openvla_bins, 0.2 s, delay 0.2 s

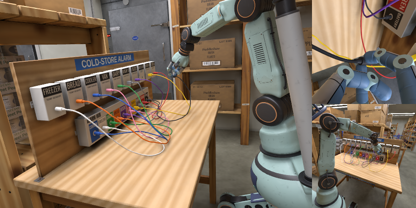R 103 -161 1179, -28 71 64, -57 -66 48, 17, tips 0 27 100, 11 2 142, -11 1 142. Base. Camera 371, -8 -96 -26

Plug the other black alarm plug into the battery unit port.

100 119 141 125 101 121 4 128 128 128 128 128 128 128 128 128 128 128 128
